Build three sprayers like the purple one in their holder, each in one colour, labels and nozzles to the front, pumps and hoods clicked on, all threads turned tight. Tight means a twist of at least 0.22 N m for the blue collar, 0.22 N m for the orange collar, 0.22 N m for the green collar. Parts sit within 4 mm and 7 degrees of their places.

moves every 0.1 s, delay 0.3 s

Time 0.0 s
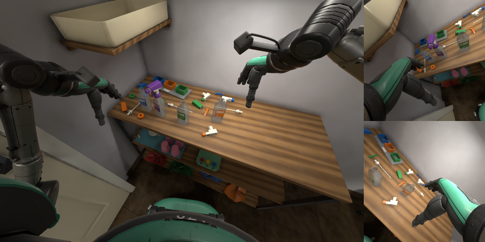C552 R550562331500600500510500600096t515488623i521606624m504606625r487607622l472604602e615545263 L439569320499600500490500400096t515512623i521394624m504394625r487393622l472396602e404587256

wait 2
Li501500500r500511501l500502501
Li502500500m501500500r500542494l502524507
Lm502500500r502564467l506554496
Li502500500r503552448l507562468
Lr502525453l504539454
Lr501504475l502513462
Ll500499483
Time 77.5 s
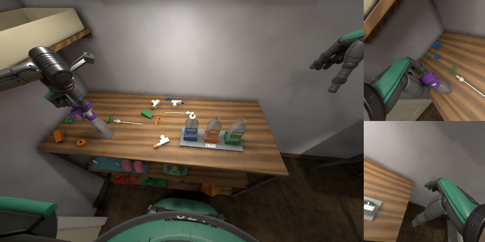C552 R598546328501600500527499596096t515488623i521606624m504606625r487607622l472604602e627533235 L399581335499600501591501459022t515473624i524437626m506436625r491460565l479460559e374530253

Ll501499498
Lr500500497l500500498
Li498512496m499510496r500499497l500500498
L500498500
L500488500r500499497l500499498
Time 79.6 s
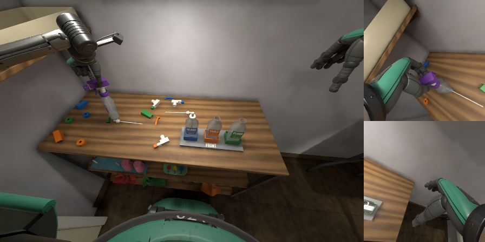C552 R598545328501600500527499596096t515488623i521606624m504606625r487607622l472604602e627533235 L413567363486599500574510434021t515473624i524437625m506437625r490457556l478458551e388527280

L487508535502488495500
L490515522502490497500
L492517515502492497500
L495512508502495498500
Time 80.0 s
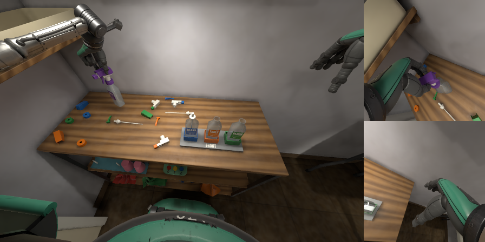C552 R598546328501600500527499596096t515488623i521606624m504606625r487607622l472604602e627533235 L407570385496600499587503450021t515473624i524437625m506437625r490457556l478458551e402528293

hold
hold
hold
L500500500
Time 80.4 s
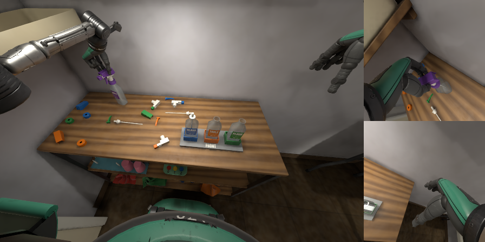C552 R598546328501600500527500596096t515488623i521606624m504606625r487607622l472604602e627533235 L405575391500600500591500458021t515473624i524437625m506437625r490457556l478458551e407530297

L500501500500499500500
L500507500500498501500
L499513500500497501500
L499514500
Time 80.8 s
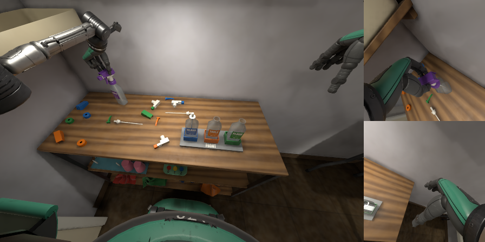C552 R598546328501600500527499596096t515488623i521606624m504606625r487607622l472604602e627533235 L405575391499600501591501458021t515473624i524437625m506437625r490457556l478458551e407530297

L499511500
L500505500
Lt504478493
hold
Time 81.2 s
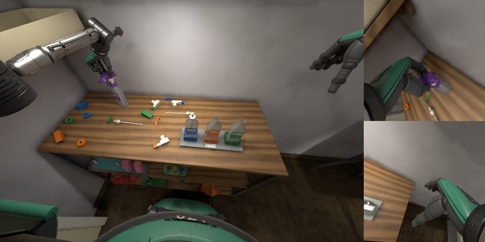C552 R598546328501600500527499596096t515488623i521606624m504606625r487607622l472604602e627533235 L404580391499600501592502461021t515473624i524437625m506437625r490457556l478458551e408532297

hold
hold
Lt502483495i498509497m500507497
Lt500494499i499503499m500502499
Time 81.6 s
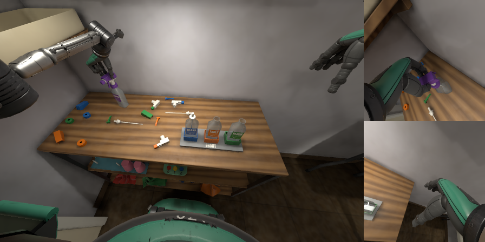C552 R598546328501600500527499596096t515488623i521606624m504606625r487607622l472604602e627533235 L404581391499600501592502461021t516473624i524437625m506437625r490457556l478458551e408532297

Lt500501500i500499500m500499500
Lt500501500m500499500
Lt500502500i500498500m500498500
Lt500502500i500498500m500498500
Lt500505500i500493500m500494500r500501502l500501501
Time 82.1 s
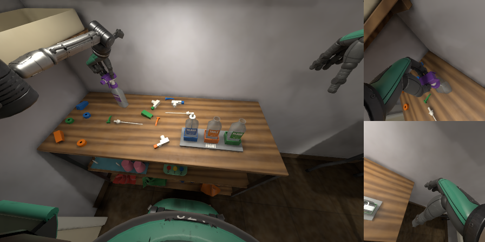C552 R598546328501600500527499596096t515488623i521606624m504606625r487607622l472604602e627533235 L404581391499600501592502461024t516475624i524436626m506436625r490457556l478458551e408532297

Lt500507500i500490500m500491500r501503503
Lt500505500m500492500r500502506l501502505
Lr500501504l501501504
Lr500500503l501501506
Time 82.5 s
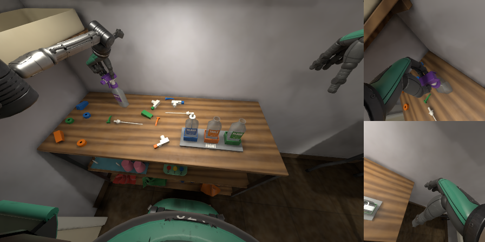C552 R598546328501600500527499596096t515488623i521606624m504606625r487607622l472604602e627533235 L404581391499600501592502461029t515477624i524433626m506433625r490458556l478458551e408532297

Lr500500502
Lr500500502l501501504
Lr500500502l500500502
Lr500500502
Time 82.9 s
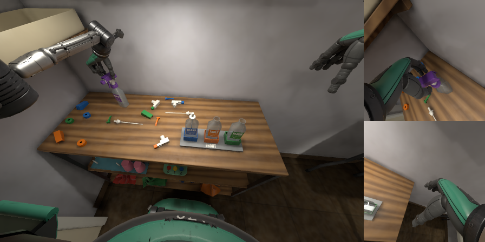C552 R598546328501600500527499596096t515488623i521606624m504606625r487607622l472604602e627533235 L404581391499600501592502461042t515482624i524425626m506425625r490460562l478460557e408532297

Lr500500502
Lr500500502
L500498500
L501487500
L501474500
L501469499
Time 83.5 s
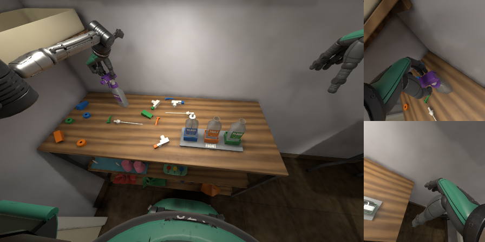C552 R598546328501600500527499596096t515488623i521606624m504606625r487607622l472604602e627533235 L404581391499600501592502461042t515482624i524425626m506425625r490460566l478461559e408532297

L500472499
L500483499
L500493500
hold
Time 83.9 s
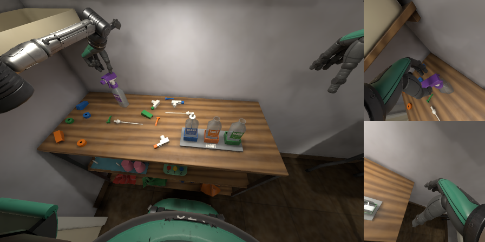C552 R598546328501600500527499596096t515488623i521606624m504606625r487607622l472604602e627533235 L405570391499600501592502461042t515482624i524425626m506425625r490460566l478461559e408528297

hold
hold
Lt499503501i499496501m500504498
Lt499512502i497486502m499517488
Lt500522500i495476500m499530468
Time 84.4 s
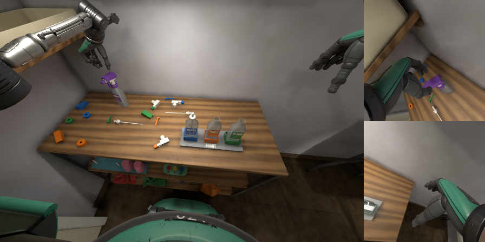C552 R598546328501600500527499596096t515488623i521606624m504606625r487607622l472604602e627533235 L405569391499600501592502461042t515482624i524425626m506425625r490460566l478461559e408528297

Lt500526498i494475497m500526458
Lt501519497i494484496m501514466
Lm501503483
Lm500501493
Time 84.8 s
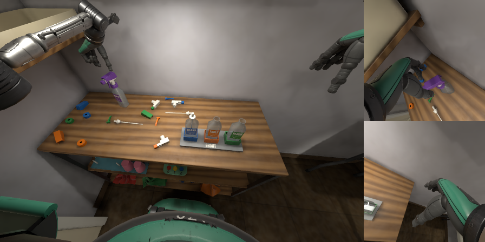C552 R598546328501600500527499596096t515488623i521606624m504606625r487607622l472604602e627533235 L405569391499600501592502461059t515502625i519402626m505454595r490460566l478461559e408528297

Lm500500495
hold
hold
hold
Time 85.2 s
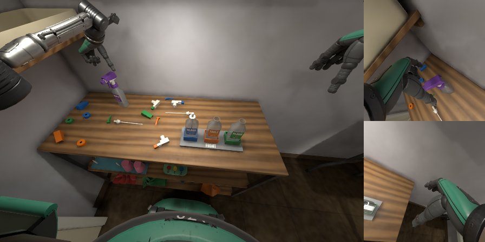C552 R598546328501600500527499596096t515488623i521606624m504606625r487607622l472604602e627533235 L405569391499600501592502461071t515512623i515395624m506457576r490460566l478461559e408528297

hold
L508492499502499502500t500494501i500508502e500494499
L518485497505498504500t500488501i500514502e499492499
L529483492508498506500t500485501i500517501e496494498
L535487487509497507500t500487500i500513500e495497496
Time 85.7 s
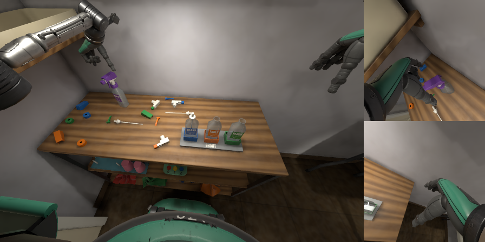C552 R598546328501600500527499596096t515488623i521606624m504606625r487607622l472604602e628533235 L406568391498600502592503462069t516511623i515396624m506457574r490460566l478461559e408527297

L534491479511499508500t500488500i500511500
L528495472512501507500t500487500i500513500
L514502465511506506500t500487500i500512500
L499508461508511504500t500489500i500512500
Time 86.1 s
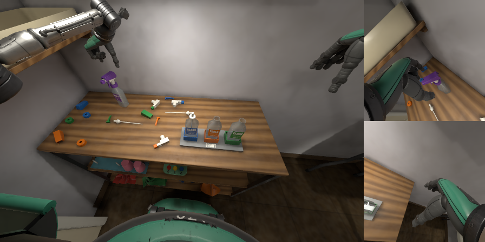C552 R598545328501600500527499596096t515488623i521606624m504606625r487607622l472604602e627533235 L418562387488598515592517466043t516494624i515415625m506457574r490460566l478461559e406525296

L484515460504517502500t500491500i500511500
L475521460501522500500t500492500i500505500
L471527464497526499500t500495500i500502500
L471532469494528499500t501487497i502515496m500500499r500500499l501500499
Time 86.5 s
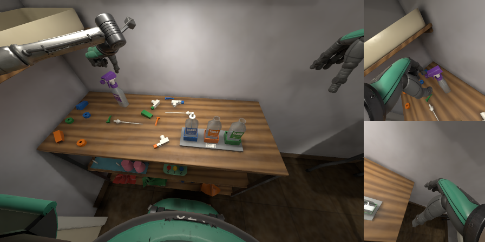C552 R598546328500600500527500596096t515488623i521606624m504606625r487607622l472604602e627533235 L419564372484594530585528456022t516480624i515430626m506457574r490460566l478461559e391528283

L473537476492530500500t499499500i499503500m500499500r500499500l501500500
L477542481491531500500t500493498i501507498r500499500
L482546487490531501500t502476491i503521491m500500498r500500498l500500498
L487549492489530502500t500498500i500501500m500500501r500501500l500501500
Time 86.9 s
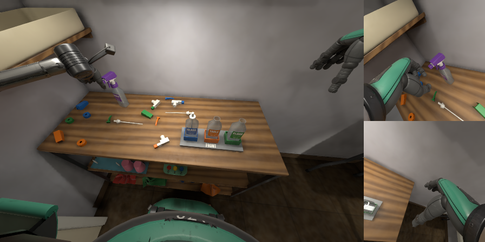C552 R598545328501600500527499596096t515488623i521606624m504606625r487607622l472604602e628533235 L410575361494596528566525429008t516471623i516439624m506457574r490460566l479461559e378530264

L492551497490528502500t499507502i498490503r500500501l500500501
L497552500491526502500t499512504i498486504
L500553502492523503500
L502552503493519503500
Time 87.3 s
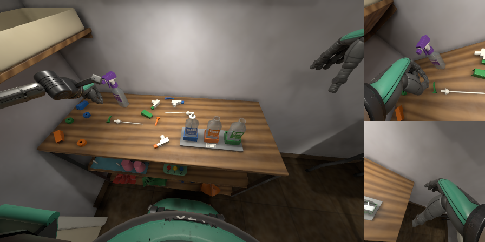C552 R598545328501600500527499596096t515488623i521606624m504606625r487607622l472604602e627533235 L404597355501599513524512404001t516465622i516443624m506456574r490460565l479461559e374532250

L503545503495514502500e508507524
L503535502497510502500e507504519
L501518502499506501500
L500507500
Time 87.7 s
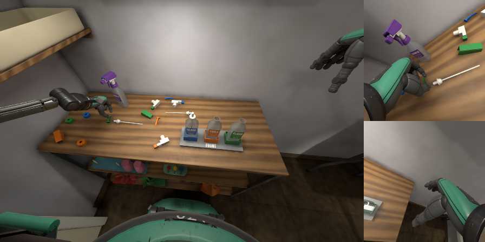C552 R598546328501600500527499596096t515488623i521606624m504606625r487607622l472604602e627533235 L404618356500600502497502400011t515472625i515435625m506456575r490459566l479461560e376535258

hold
hold
L500505500
L500512499
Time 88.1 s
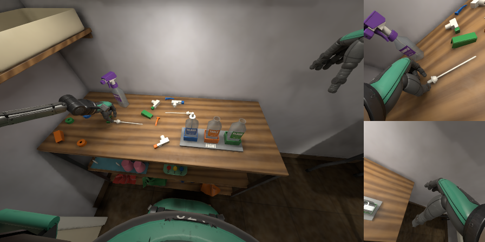C552 R598546328501600500527499596096t515488623i521606624m504606625r487607622l472604602e627533235 L405623356500600501491501400011t515472625i515435625m506456575r490459566l479461560e377536261

L500515499
L500513499
L500507500
hold
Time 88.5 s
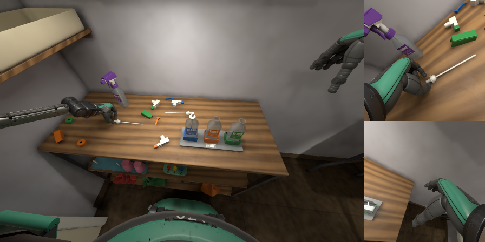C552 R598546328501600500527499596096t515488623i521606624m504606625r487607622l472604602e627533235 L405627356500600501491500400011t515472625i515435625m506456575r490459566l479461560e378537262

hold
Lt500496500i500502500
L500500500t500494500i500504500
Lt500494500
Lt500495500i500504500
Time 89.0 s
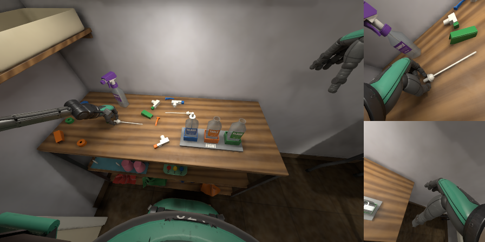C552 R598546328501600500527499596096t515488623i521606624m504606625r487607622l472604602e627533235 L405629356500600501491501400011t515472625i515435625m506456575r490459566l479461560e378538263

Lt500495500i501504500
Lt500495500i501504500
Lt500495500i501504500
Lt500498499i500502499
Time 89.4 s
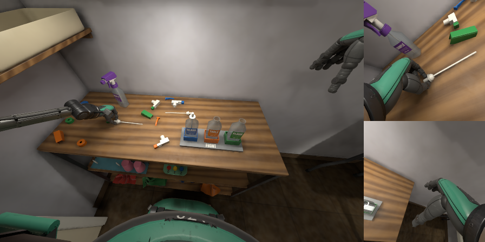C552 R598546328501600500527499596096t515488623i521606624m504606625r487607622l472604602e627533235 L405629356500600501491501400003t515466625i515439625m506456575r490459566l479461560e378538263

Lt500494498i500506498m500500498r500500498l500500499
Lt501490496i501510496m500500497r500500497l500500497
Lt501488496i501510497
Li502511496m500500497r500500497l501500497
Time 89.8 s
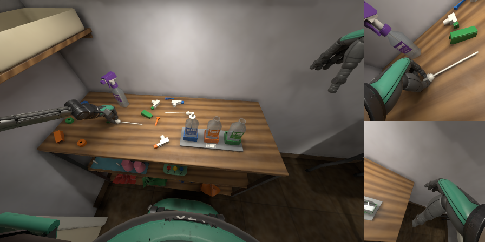C552 R598546328501600500527499596096t515488623i521606624m504606625r487607622l472604602e627533235 L405629356500600501491501400000t515463625i516441625m506456575r490459566l479461560e378538263

Lm500500497r500500497l501499498
Lm500500497l501499498
Lm500500497r500500497l500500498
L500497500
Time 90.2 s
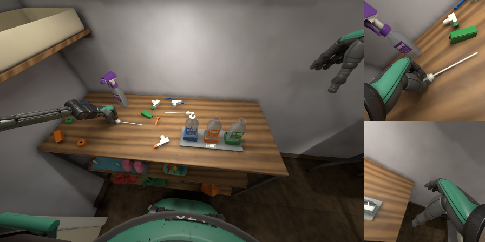C552 R598546328501600500527499596096t515488623i521606624m504606625r487607622l472604602e627533235 L405629356500600501491501400000t515462624i516442625m506456571r490460563l479460557e378538263

L500487500m500500497r500500497l500500498
L501475500
L504469499502504502500m500500497r500499497l500499498
L509468498504508503500
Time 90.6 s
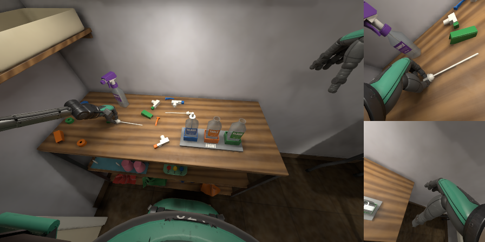C552 R598546328501600500527499596096t515488623i521606624m504606625r487607622l472604602e627533235 L405628356499600501491501400000t515462624i516442625m506456568r490460560l479460554e378537262

L523464494506515505500m500500497l500499498
L537457491507520508500r499499499
L550455488509523510500
L557457487509524510500
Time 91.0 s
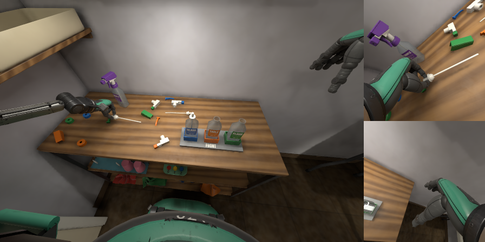C552 R598546328501600500527499596096t515488623i521606624m504606625r487607622l472604602e627533235 L407616356497600505484504401000t515462624i516442625m506456565r490459557l479459552e375534256

L561461486509524511500m500499499r500498499
L561463486509522512500
L562466485509520512500
L563467485510519511500e509494525
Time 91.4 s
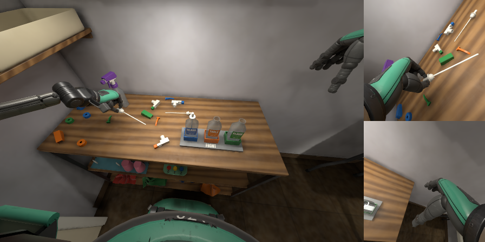C552 R598546328501600500527499596096t515488623i521606624m504606625r487607622l472604602e627533235 L427598352486597520452511413000t515462624i516442625m507456563r490458556l478459551e375533254

L564467485511518511500
L564468485511517512500
L565470484511517511500
L564471484513516511500e529489544
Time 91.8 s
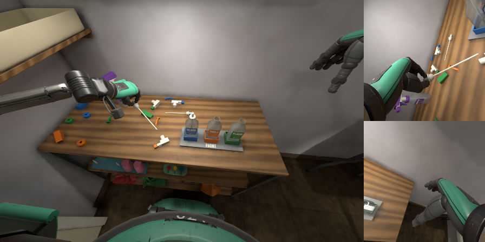C552 R598546328501600500527499596096t515488623i521606624m504606625r487607622l472604602e627533235 L452583346478590539428512432000t515462624i516442625m507455562r490457556l478459551e378531264

L564471484514515510500e537487546
L564472484514514510500e543486546
L565473485515514509500e547486543
L564473485516514508500e553486538
